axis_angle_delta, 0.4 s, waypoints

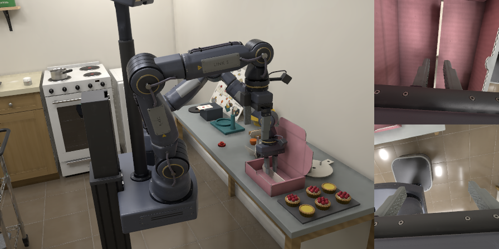R 301 -330 381, 0 0 -100, 0 -100 0, 110. L 513 -49 38, 2 -17 -98, -100 -9 0, 24. Base. Camera -111 -1188 786, 21 90 -38, 97 -25 -5

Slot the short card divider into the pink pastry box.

right position: 0.0 0.0 0.0; rotation: -0.59 -0.80 -0.01 0.1
left position: -0.9 3.2 7.4; rotation: 0.08 0.00 1.00 6.9
base: 0.0 0.0 0.0
